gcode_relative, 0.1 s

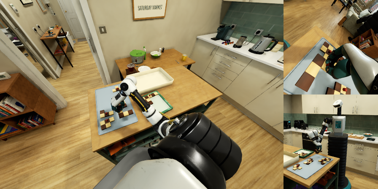R 424 -208 110, 0 0 -100, 28 96 0, 4, tips 15 36 124, 24 55 125, 6 55 125, -10 42 56, -22 41 51. Base. Head -44 47. Camera 49 -59 668, 49 -47 -73, -70 -72 0

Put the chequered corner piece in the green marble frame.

G91 G1 X-1.4 Y-6.6 Z0.8 A0.0 B0.0 C-3.9 S0.0
